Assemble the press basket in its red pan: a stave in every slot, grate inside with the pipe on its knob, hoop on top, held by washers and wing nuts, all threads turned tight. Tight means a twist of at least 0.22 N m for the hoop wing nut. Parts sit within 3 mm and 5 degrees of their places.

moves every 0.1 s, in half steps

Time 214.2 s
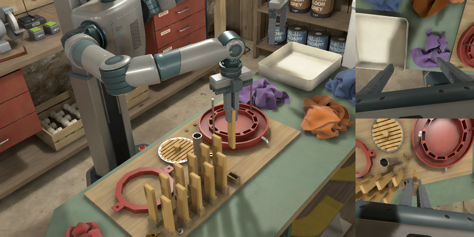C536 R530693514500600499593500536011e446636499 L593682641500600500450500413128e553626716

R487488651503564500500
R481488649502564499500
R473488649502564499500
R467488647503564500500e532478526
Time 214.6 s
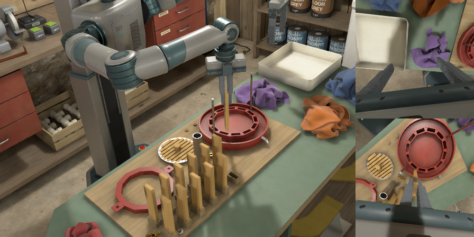C536 R528691538500600499600500501011e450634502 L593682641500600500450500413128e553626716

R461488646503564500500
R458490641503564500500
R455492638503562500500
R458496621503556500500
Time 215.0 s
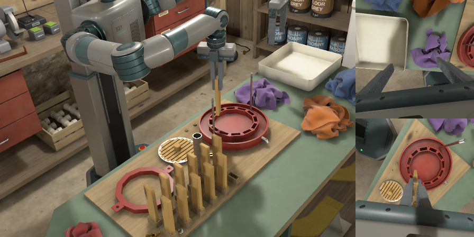C536 R522690560500600499594499466011e455629506 L593682641500600500450500413128e553626716

R465504598503544500500
R475510563501532502500
R485508534
R492504513
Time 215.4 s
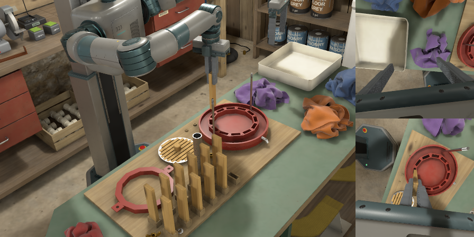C536 R518691571500600500587500451011e459628510 L593682641500600500450500413128e553626716

R495500504
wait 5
R496498498
hold
hold
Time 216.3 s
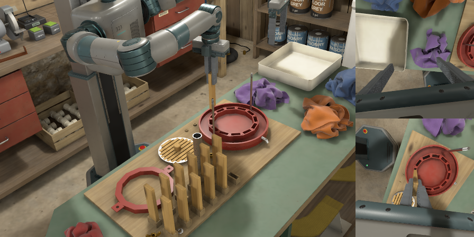C536 R518691571499600500587500450011e459628510 L593682641500600500450500413128e553626716

R497518500
R499538498
R499552498
R498550497
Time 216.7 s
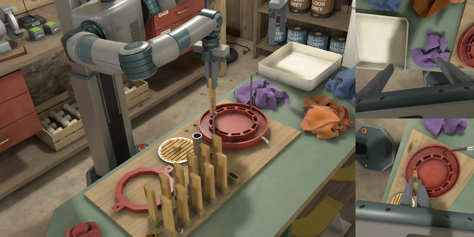C536 R518697571499600500587501450011e459631510 L593682641500600500450500413128e553626716

R496540498
R496532501
R497528500
R497530500
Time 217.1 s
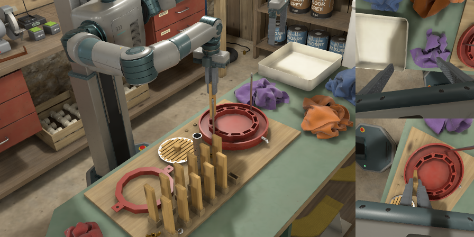C536 R518703571499600500587500450011e460634509 L593682641500600500450500413128e553626716

R497530500
R497526500
R497516500
R497508500
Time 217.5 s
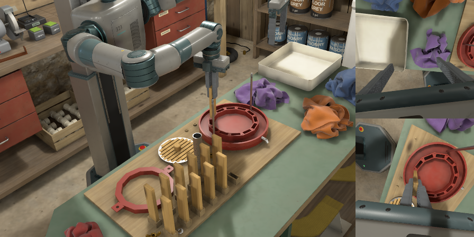C536 R518707571499600500587500450011e460637509 L593682641500600500450500413128e553626716

hold
hold
hold
R497500500500500500523
hold
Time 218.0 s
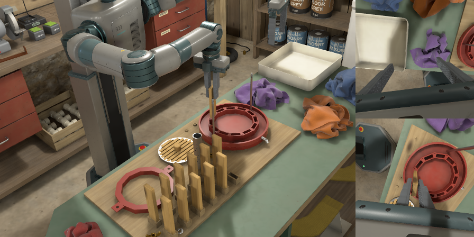C536 R518707571499600500587500450033e460637509 L593682641500600500450500413128e553626716

hold
hold
R497494500
R497478500e498484501
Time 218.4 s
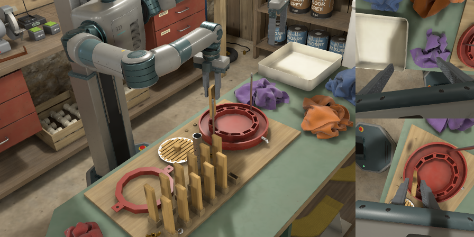C536 R518707571499600500587500450034e460637509 L593682641500600500450500413128e553626716

R497458500
R498430494
R498408484499498498500
R497402460500488500500
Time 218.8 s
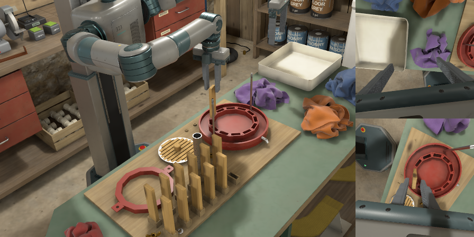C536 R518696570500600500587500451034e459632509 L593682641500600500450500413128e553626716

R496408434500472500500
R494428405500454500500
R493446383500438500500
R494464368500428500500
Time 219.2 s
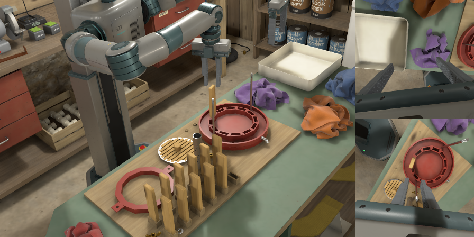C536 R518685555500600500597500474034e452627504 L593682641500600500450500413128e553626716

R495476362500422500500
R495490362500422500500e448518464
R495500362500422500500e451520467
R494510360497422500500e453522470
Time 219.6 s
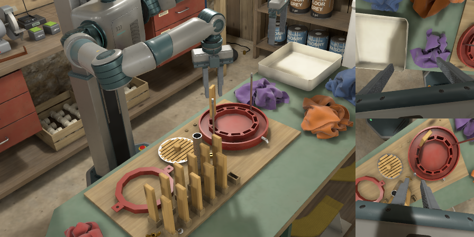C536 R517683533500600501599500517034e442630498 L593682641500600500450500413128e553626716

R495518362499420498500e461526474
R494528365499420498500
R496542371499422498500
R494564385497434500500
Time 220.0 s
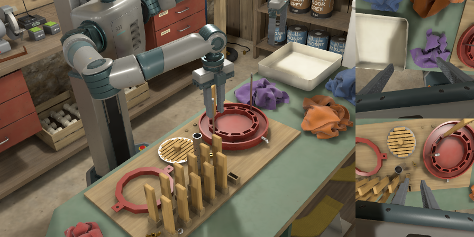C536 R517688511500600501582499557034e435635493 L593682641500600500450500413128e553626716

R496584404497450500500
R497602432497470500500
R497608460
R499596481
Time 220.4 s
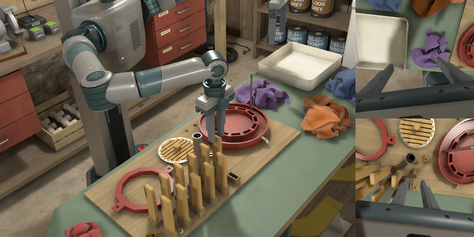C536 R517704500500600501571500571034e432643491 L593682641500600500450500413128e553626716

R498574494499498498500
R499544498
hold
hold
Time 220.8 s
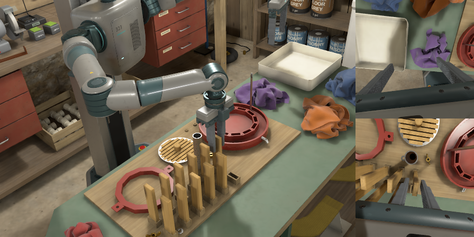C536 R517712499500600500570500571034e431648491 L593682641500600500450500413128e553626716

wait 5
R500498503
hold
hold
R497498502500500500466
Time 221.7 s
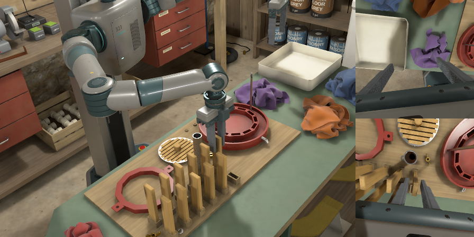C536 R517712500500600500570500571033e432648491 L593682641500600500450500413128e553626716

hold
hold
hold
R498484501
R498460501
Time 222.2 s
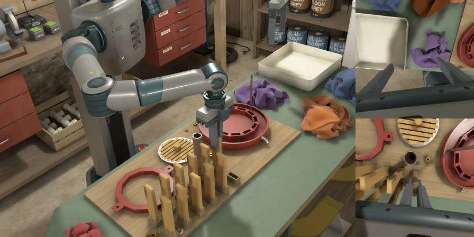C536 R517712500500600500570500571011e431648491 L593682641500600500450500413128e553626716

R500434503500502500500
R501416504500506500500
R507416520500518500500
R518428541500534500500
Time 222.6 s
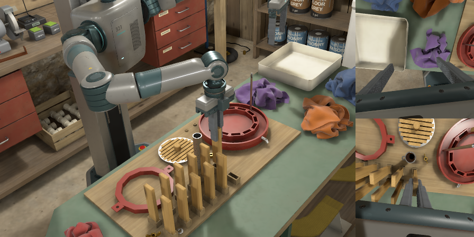C536 R517701500500600500573500569011e432643491 L593682641500600500450500413128e553626716

R532446571500552500500e552468526
R547464597500564500500e569470536
R557474614500574500500
R562482624500578500500
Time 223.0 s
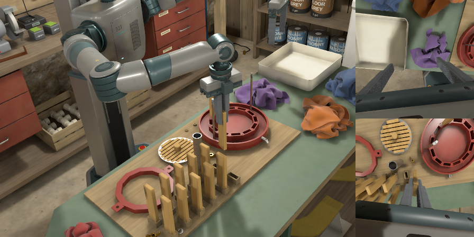C536 R524694513500600500591500542011e441638496 L593682641500600500450500413128e554626716

R560486628500580500500
R558488629502580499500
R554488630502580499500
R549488630502582499500
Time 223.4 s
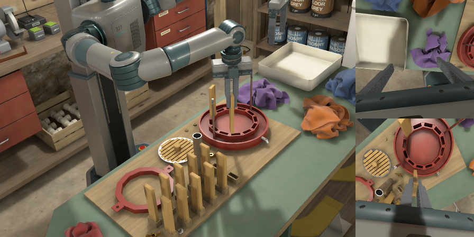C536 R534692534500600500600500499011e454635504 L593682641500600500450500413128e554626716

R539488633502582499500
R525488638500582500500
R504488636500580500500
R479488630500578500500e537476543
